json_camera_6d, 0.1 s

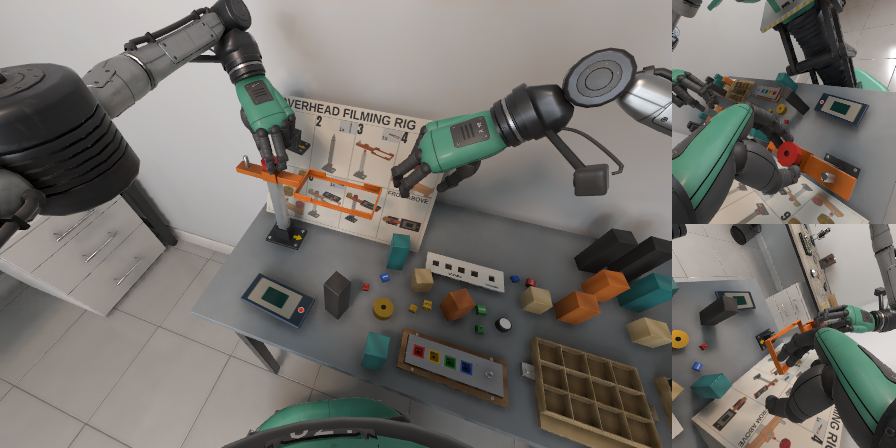R 144 -60 439, -7 34 94, -99 5 -9, 48, tips 15 16 124, 23 78 126, 6 79 125, -10 40 66, -21 40 59. L -126 -122 515, 1 64 77, -56 -64 53, 30, tips 15 -23 125, 24 -68 126, 6 -68 126, -10 -42 58, -22 -41 52. Base. Head -5 46. Camera 565, 1 -63 -78
{"right": {"position": [0.144, -0.060, 0.439], "rotation": [0.077, 0.939, -0.335, -0.995, 0.049, -0.092], "gripper": 0.048, "thumb": [0.015, 0.016, 0.124], "index": [0.023, 0.078, 0.126], "middle": [0.006, 0.079, 0.125], "ring": [-0.010, 0.040, 0.066], "little": [-0.021, 0.040, 0.059]}, "left": {"position": [-0.126, -0.122, 0.515], "rotation": [-0.828, 0.437, -0.351, -0.560, -0.637, 0.530], "gripper": 0.030, "thumb": [0.015, -0.023, 0.125], "index": [0.024, -0.068, 0.126], "middle": [0.006, -0.068, 0.126], "ring": [-0.010, -0.042, 0.058], "little": [-0.022, -0.041, 0.052]}, "base": [0.000, 0.000, 0.000], "head": [-0.089, 0.804]}

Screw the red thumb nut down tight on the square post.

{"right": {"position": [0.143, -0.061, 0.439], "rotation": [0.077, 0.939, -0.335, -0.995, 0.049, -0.092], "gripper": 0.048, "thumb": [0.015, 0.015, 0.124], "index": [0.023, 0.078, 0.126], "middle": [0.006, 0.079, 0.125], "ring": [-0.010, 0.040, 0.065], "little": [-0.021, 0.040, 0.059]}, "left": {"position": [-0.127, -0.122, 0.515], "rotation": [-0.787, 0.476, -0.392, -0.616, -0.608, 0.500], "gripper": 0.034, "thumb": [0.014, -0.021, 0.125], "index": [0.024, -0.071, 0.126], "middle": [0.006, -0.070, 0.126], "ring": [-0.010, -0.042, 0.057], "little": [-0.022, -0.041, 0.053]}, "base": [0.000, 0.000, 0.000], "head": [-0.088, 0.804]}
